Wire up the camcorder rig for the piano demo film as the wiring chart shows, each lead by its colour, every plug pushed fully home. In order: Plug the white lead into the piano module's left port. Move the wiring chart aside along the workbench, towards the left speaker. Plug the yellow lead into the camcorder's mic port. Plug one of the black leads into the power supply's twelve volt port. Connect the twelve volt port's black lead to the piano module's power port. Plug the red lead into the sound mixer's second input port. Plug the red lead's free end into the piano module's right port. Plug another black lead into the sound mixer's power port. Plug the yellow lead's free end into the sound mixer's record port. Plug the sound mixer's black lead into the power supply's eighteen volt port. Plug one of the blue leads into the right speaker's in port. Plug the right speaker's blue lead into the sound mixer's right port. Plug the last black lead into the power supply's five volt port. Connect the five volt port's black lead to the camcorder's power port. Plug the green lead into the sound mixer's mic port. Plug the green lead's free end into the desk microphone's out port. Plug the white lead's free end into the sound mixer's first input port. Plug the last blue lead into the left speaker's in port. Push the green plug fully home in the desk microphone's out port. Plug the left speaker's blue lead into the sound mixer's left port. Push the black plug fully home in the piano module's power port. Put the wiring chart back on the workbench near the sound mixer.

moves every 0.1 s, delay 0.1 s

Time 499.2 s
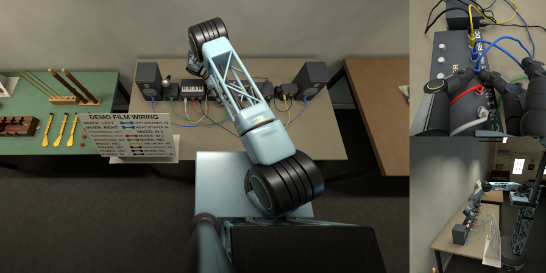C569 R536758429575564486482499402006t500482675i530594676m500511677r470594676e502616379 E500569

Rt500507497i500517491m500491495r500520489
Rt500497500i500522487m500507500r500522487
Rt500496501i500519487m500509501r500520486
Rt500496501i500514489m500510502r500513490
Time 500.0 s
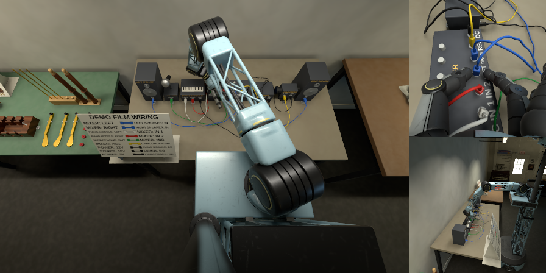C569 R536757429575564485482499402021t500477676i530624657m500522678r470625657e502615379 E500569

R493475501
R493467501502501503500m500501500
R495465500504501505500
R499466500506502508500
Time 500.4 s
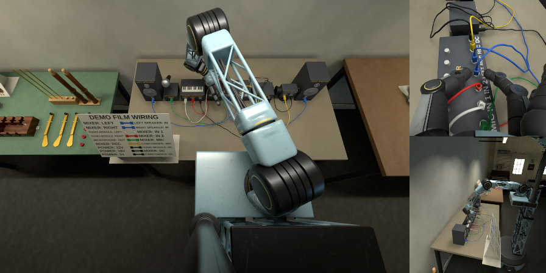C569 R534746429573567487482500402024t500475676i530624657m500523678r470625657e502601377 E500569

R502471499508504511500
R504475499509505513500
R505479498510505514500
R505481498510506515500
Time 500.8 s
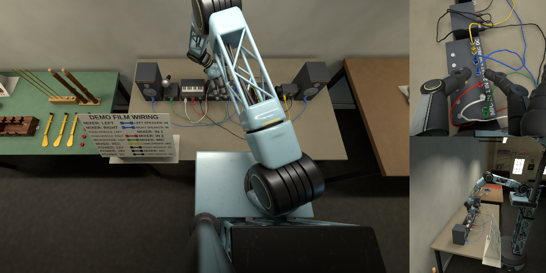C569 R534734429561579493476509403024t500475676i530624657m500523678r470625657e510579374 E500569

R505482498510506515500
R505483499509506515500
R504484498509507515500
R503486498508508515500
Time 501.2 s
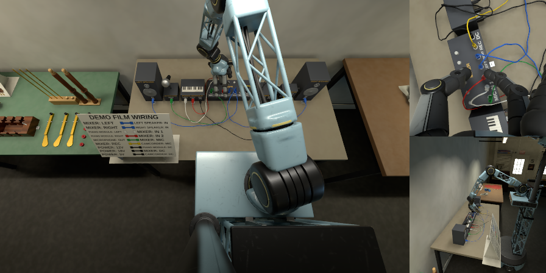C569 R535727428542591501464518408024t500475676i530624657m500523678r470625657e521563370 E500569

R502487498508508515500
R502489499508508515500
R500490498508509515500
R499492498507509515500
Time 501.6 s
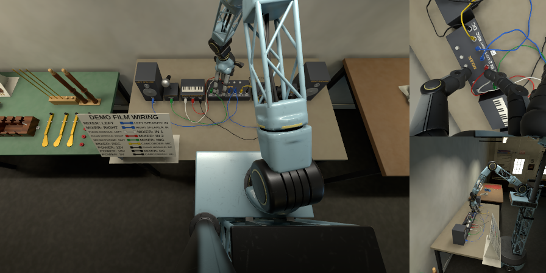C569 R535722428522597509449520416024t500475676i530624657m500523678r470625657e532553366 E500569

R498493498507510515500
R496496498507510515500
R494497498507510514500
R493500498506511514500
